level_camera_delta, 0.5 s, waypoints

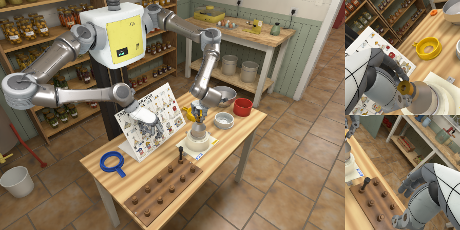R -105 690 727, 1 100 0, 95 -1 -31, 48, tips 13 19 134, 25 83 135, 7 83 135, -11 43 71. L 138 779 940, 0 100 0, 44 0 -90, 26, tips 15 -29 134, 26 -71 136, 6 -71 135, -11 -47 60. Base. Camera 971, -1 63 78, 100 1 0

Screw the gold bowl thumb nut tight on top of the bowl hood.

R500500500500500500501t500499500m500501500r500501499 L500499500501437500503t500501500i500499500m500498500r500500500 B500500500
